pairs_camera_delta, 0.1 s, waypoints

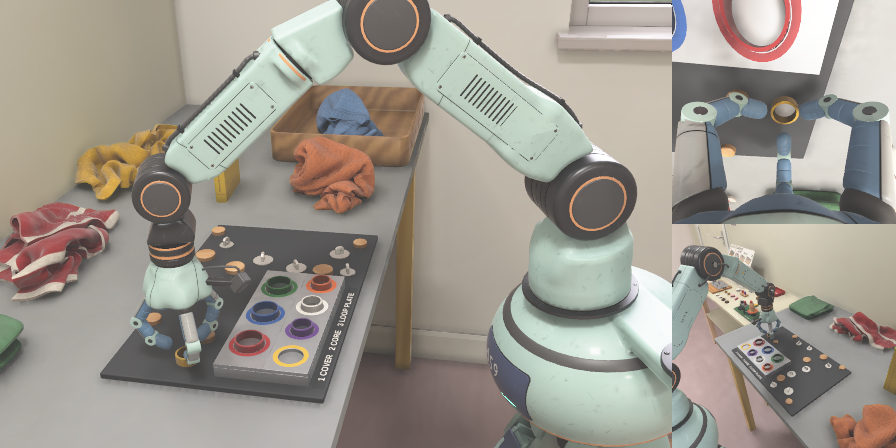R -214 179 1024, 3 90 44, -60 36 -72, 40, tips 0 -29 132, 24 13 131, -24 14 131. Base. Camera 633, -3 -90 -44

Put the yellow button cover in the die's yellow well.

position x=+0 y=+7 z=+3 rotation rx=+0.0 ry=-0.1 rz=+0.2 grip=-7 thumb thumb_x=+0 thumb_y=+2 thumb_z=+0 index index_x=-2 index_y=-1 index_z=-1 middle middle_x=+2 middle_y=-1 middle_z=+0 | base forward=+1 left=-1 turn_left=+0.0
